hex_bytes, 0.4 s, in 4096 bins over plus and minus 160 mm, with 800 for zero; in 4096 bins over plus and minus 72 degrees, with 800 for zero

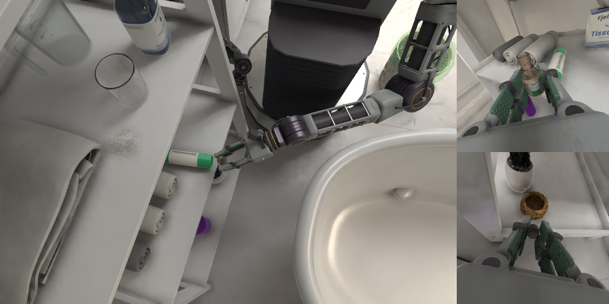R -108 1148 548, -38 71 -59, -85 -1 53, 19. L -80 820 220, -91 28 -30, -32 -2 95, 30. Camera 1412, -8 95 29, 100 8 0

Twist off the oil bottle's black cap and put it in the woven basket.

A1C8B0A778987B4795E8F8386E5AE086680E7E5D04
